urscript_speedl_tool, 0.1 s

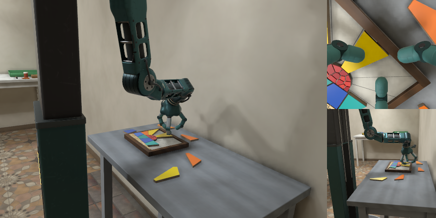R 50 380 1071, 5 98 19, 76 9 -65, 48, tips 0 -33 136, 27 16 137, -28 16 137. Base. Camera 1230, 1 25 97, 100 -4 0

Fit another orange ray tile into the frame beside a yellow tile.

speedl(in_tool([0.031, 0.139, -0.093, 0.16, 0.92, 0.75]), a=5)
rq_move(171)
set_thumb([0.000, 0.000, 0.000])
set_index([0.000, 0.000, 0.000])
set_middle([0.000, 0.000, 0.000])
set_base([0.000, 0.000, 0.00])
